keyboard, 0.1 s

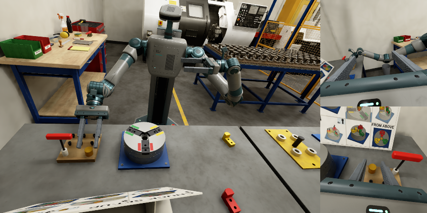R -230 497 416, 10 50 -86, -99 0 -11, 51. L 161 254 800, -100 7 0, 0 -1 100, 128. Base. Camera 567, 7 56 83, 99 -12 0

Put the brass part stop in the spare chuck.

R> f3
